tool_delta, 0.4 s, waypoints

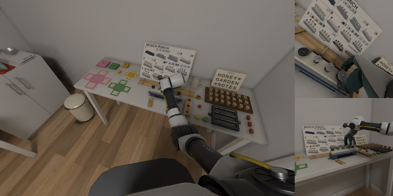R 187 623 592, 1 100 2, 34 -3 94, 39, tips 15 18 124, 23 73 126, 6 73 125, -10 42 58, -22 41 52. Base. Camera 1517, 0 77 64, 100 0 0

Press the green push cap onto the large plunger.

R472489471500500500509t500497500i500506500m500506500r500499504l501499504 B500500500
